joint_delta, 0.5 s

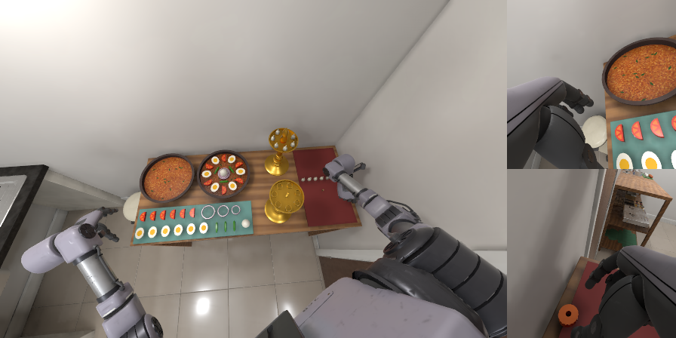R joints -12 38 73 37 -106 -149, 134 -593 883, -19 -36 -91, -83 56 -4, 34, tips 15 13 125, 23 80 126, 5 43 75, -11 40 67, -27 38 59. L joints 23 17 89 22 -79 -6, 584 361 1063, -7 -3 -100, -99 11 7, 96, tips 15 12 123, 26 -105 124, 5 -106 125, -16 -106 122, -40 -102 103. Torso joints 653. Base. Camera 210 -35 1744, 35 -24 -90, -57 -82 0

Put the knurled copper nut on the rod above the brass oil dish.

R536472402433555421490t500507500i500492500m500500500r500500500l500500500 Lt500500500 B500500500
